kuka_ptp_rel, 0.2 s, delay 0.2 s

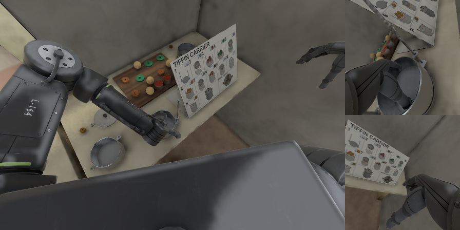R joints -65 63 94 127 90 -81 10, 322 -466 336, 0 0 -100, 100 0 0, 81, tips 13 -11 103, 18 89 104, 3 90 105, -11 90 102, -24 88 86. L joints 90 5 -135 123 28 -75 131, 357 -9 40, 1 2 -100, -98 20 0, 81, tips 8 8 104, 21 -95 102, 4 -100 105, -8 -34 56, -18 -33 50. Torso joints 762. Base. Camera 115 -13 613, 45 -8 -89, -17 -98 0

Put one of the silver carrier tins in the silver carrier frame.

R: PTP_REL {A1 -0.02, A2 0.06, A3 -0.03, A4 -0.06, A5 -0.02, A6 0.03, A7 0.00}
L: PTP_REL {A1 -0.03, A2 0.03, A3 0.04, A4 -0.05, A5 0.02, A6 0.04, A7 -0.09}
L: SET_middle({middle_x -1.1, middle_y -0.1, middle_z -0.3})
